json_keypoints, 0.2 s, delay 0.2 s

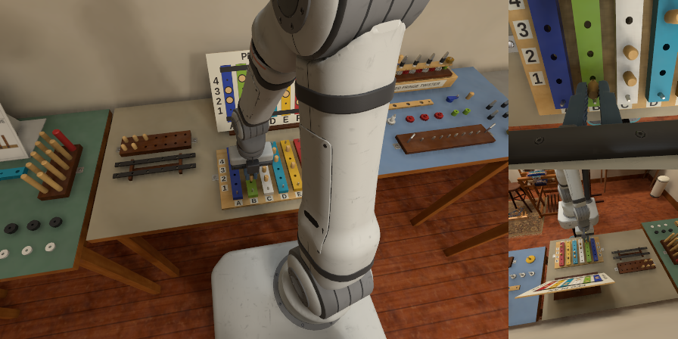R 381 83 57, 1 0 -100, -1 -100 0, 13. Base. Camera -7 138 675, 55 -9 -83, -16 -99 0
{"arm": {"points": [379.9, 82.8, 176.9, 380.7, 99.4, 56.9, 380.4, 66.8, 56.8]}, "base": [0.0, 0.0, 0.000]}

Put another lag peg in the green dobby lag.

{"arm": {"points": [379.1, 84.0, 172.5, 380.8, 94.1, 52.5, 380.7, 74.1, 52.5]}, "base": [-0.2, 0.0, 0.000]}
